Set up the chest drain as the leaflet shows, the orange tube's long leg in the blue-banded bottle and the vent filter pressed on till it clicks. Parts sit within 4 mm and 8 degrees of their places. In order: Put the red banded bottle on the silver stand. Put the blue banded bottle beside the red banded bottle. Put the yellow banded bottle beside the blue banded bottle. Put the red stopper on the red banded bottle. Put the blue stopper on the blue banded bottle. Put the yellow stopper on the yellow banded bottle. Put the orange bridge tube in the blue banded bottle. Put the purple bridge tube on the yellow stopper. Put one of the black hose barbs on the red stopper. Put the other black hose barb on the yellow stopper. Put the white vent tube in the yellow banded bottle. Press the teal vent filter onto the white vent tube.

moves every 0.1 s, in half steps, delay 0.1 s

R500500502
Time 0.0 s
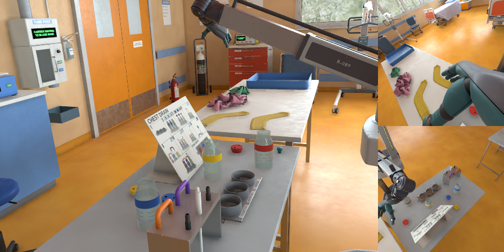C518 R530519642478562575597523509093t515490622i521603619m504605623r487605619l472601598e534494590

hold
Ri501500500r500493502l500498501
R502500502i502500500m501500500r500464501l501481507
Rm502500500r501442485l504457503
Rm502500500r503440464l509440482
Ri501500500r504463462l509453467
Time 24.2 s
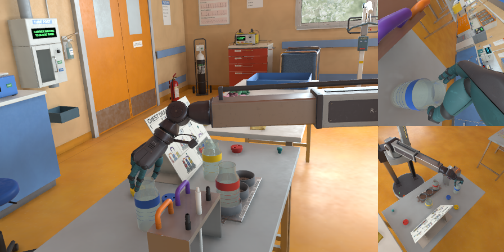C518 R460613475471593522439500421064t515509622i524588623m506588623r491531577l482532569e513564485

R500500502
hold
Rr500500499
hold
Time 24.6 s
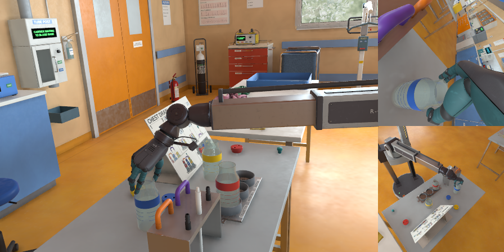C518 R460614475471593523439500421071t515505622i524590623m506591623r491532579l482532570e513565485

Rt500504500i500497500m500497500
Rt500505500i500496500m500495500
Ri500494500m500495500
Rt500503500i500493500m500495500
Ri500493500m500495500
Rt500502500i500493500m500495500
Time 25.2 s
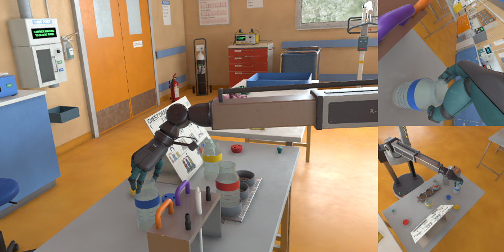C518 R460614475471593523439500421060t515510622i524584623m506585623r491532579l482532570e513565485

Rt500502500i500494500m500495500
Rt500503500i500499500m500495500
Rt500499500m500495500
Rm500495500
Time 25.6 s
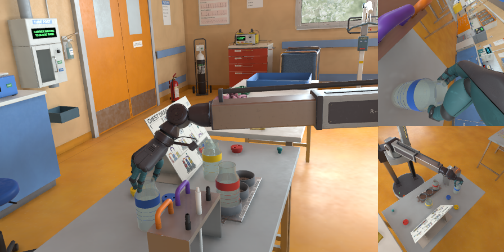C518 R460614475471593523439500421053t515511622i524579623m506579623r491532579l482532570e513565485

Rt500508499i500496500m500498499
Rt501519497i499492500m500494498r500499496l501500497
Rt501527494i499488499m500490497l501499496
Ri499486499m500487497r500499496l502499496
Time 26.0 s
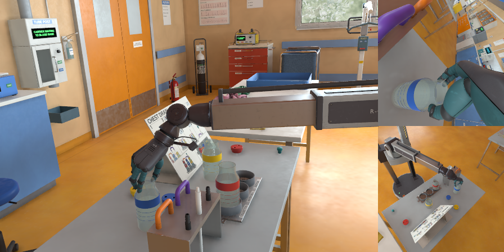C518 R460614475471593523439500421050t515513622i524579623m506578623r491531577l482532569e513565485

R503488505500502500500t501525494i499485498m500486496r500499496l502499496
R509468507r500499496l501500496
R524448518500502502500r500499496l501499496
R546436533500502502500r500499496l501499496
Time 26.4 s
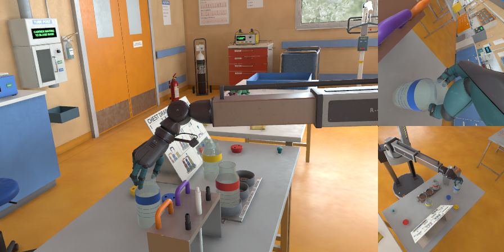C518 R461610476471593523438500421049t515514622i524578623m506578623r491530573l483531563e514563485

R564438548500504500500t502525494r500499496l501500496
R570446559500504500500
R575456568502504500500r500499496
R576468574502504500500r500500496l500500499
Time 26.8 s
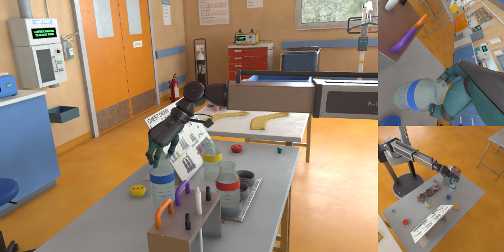C518 R474598487471593524436500423049t515514622i524578623m506578623r492529569l484531558e526553492

R578480576502504500500
R575486578502504498500r500500496l500500499
R579488579504504499500
R580492577504506499500
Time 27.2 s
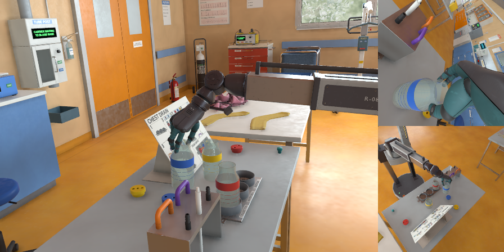C518 R490594502471592526434501425049t515514622i524578623m506578623r492529566l484531557e542548503

R584494575
R587498568502504498500
R591504554502504498500
R598512537500506498500
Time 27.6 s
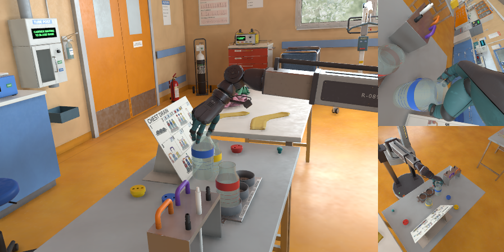C518 R508593517472592529432502427049t515514622i524578623m506578623r492528565l484531556e559547513

R601524517496506497500
R596536494494504497500
R578540481
R556534480496502497500
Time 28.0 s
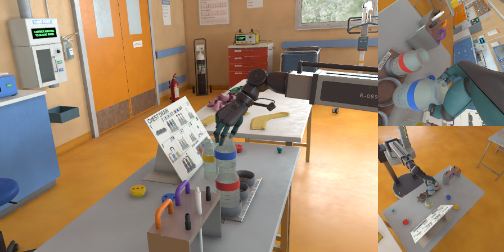C518 R528598518473592527429501429049t515514622i525578623m506578623r492528565l484531556e578551515

R533522485496502497500
R513510494
hold
hold
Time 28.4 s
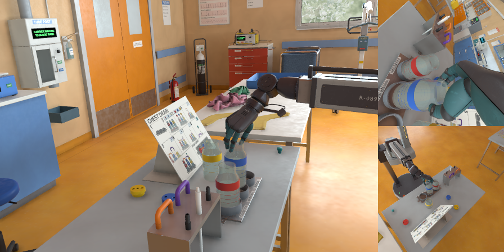C518 R534602515474593526429500430049t515514622i525578623m506578623r492528565l484531556e586555512

hold
R498506502498500498500
R498514502497500495500
R498518500
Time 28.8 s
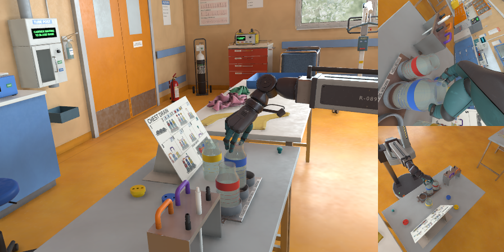C518 R534603515475593526429500430049t515514622i525578623m506578623r492528565l484531556e586556512

R500520500
R500524502
R499528504
R500530502
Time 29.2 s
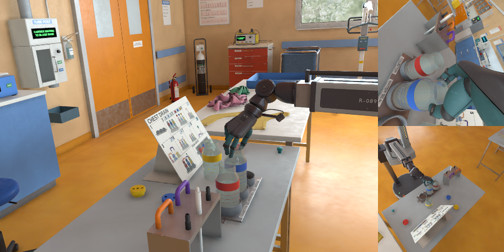C518 R534608515476594525429501430049t515514622i525578623m506578623r492528565l484531556e585559512

R502528500
hold
R500504502
Rt503525494i498486498m500487497r500501498
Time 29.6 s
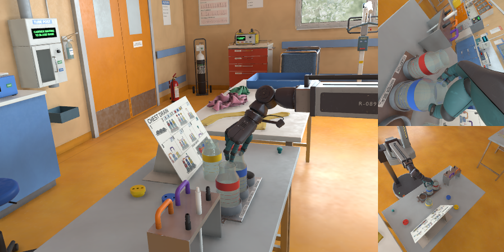C518 R534613515476594525429501430049t515514622i524578623m506578623r492528565l484531556e585563512

hold
Rt502519496i498489499m500490498r500500498
Rt500507499i499496500m500497499r500499500
Rt499500500i501500500m500501500
Rt500499500i501500500
Rt500499500i500501500
Rt500499500m500501500
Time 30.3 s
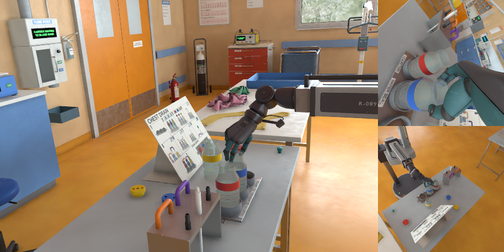C518 R534613515476594525429501430053t515511623i525581623m507580623r492528565l484530556e585563512

Rt500497500i500503500m500503500
Rt500494499i500506500m500508500r500500503l500500502
Rt500492499i500509500m500510500r500501506l499500508
Rt500492499i499510499m500510500l499500507
Rt500496500i499506499r499503507l499501509
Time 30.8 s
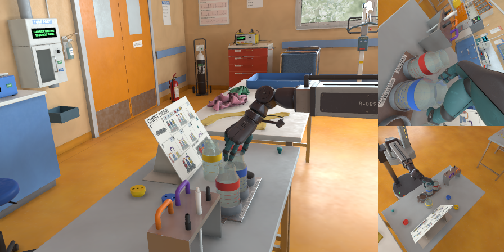C518 R534613515476594525429501430069t515504622i525589623m507589623r492528570l483530561e585563512

Rr499502505
R500498502r499502504l500501505
R500482502r500501503
R499464504l500501502
